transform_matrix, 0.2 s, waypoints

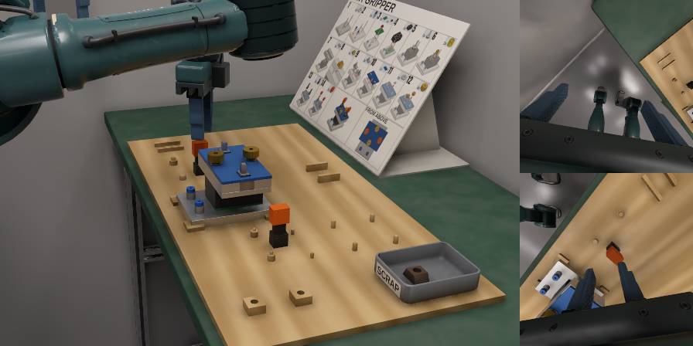R 483 -169 101, 0 0 -100, 93 36 0, 35. L 490 169 254, 0 0 -100, 0 -100 0, 110. Base. Camera -336 -853 484, 75 52 -40, 57 -82 1
right matrix: -0.362 0.932 0.002 0.483 0.932 0.362 0.001 -0.169 0.000 0.002 -1.000 0.101; gripper: 0.035
left matrix: 1.000 0.002 0.000 0.490 0.002 -1.000 0.000 0.169 0.000 0.000 -1.000 0.254; gripper: 0.110
base: 0.000 0.000 0.000

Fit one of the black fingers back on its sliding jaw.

right matrix: -0.812 0.584 0.001 0.496 0.584 0.812 0.006 -0.155 0.003 0.005 -1.000 0.093
left matrix: 1.000 0.002 0.000 0.489 0.002 -1.000 0.000 0.169 0.000 0.000 -1.000 0.255
